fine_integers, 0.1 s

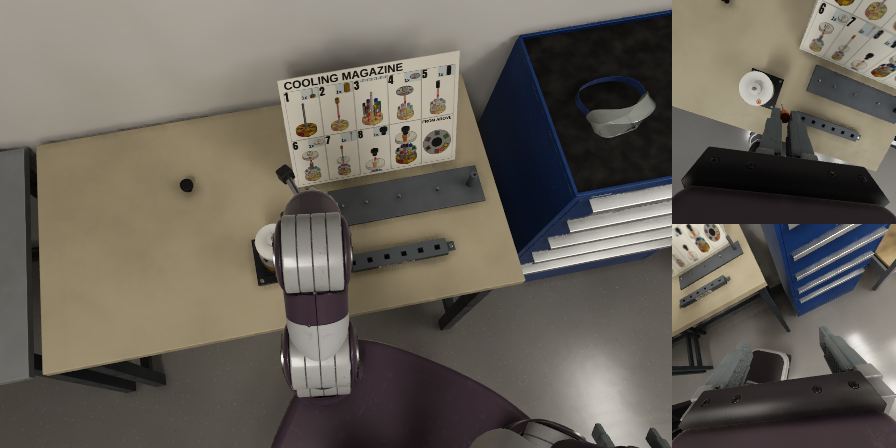R 180 -363 249, 61 30 -73, 33 -94 -10, 94. L 310 342 287, 20 21 -96, 70 -71 -1, 13. Base. Camera -31 126 1396, 31 13 -94, 40 -92 0
17964,-36321,24901,-27041,-4125,-10308,9400,31027,34167,28723,-27693,-11322,-4061,1256,0,0,0

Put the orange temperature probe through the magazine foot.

17974,-36318,24904,-27058,-4125,-10308,9400,26934,37727,29600,-26394,-13596,-3991,712,0,-4,-1
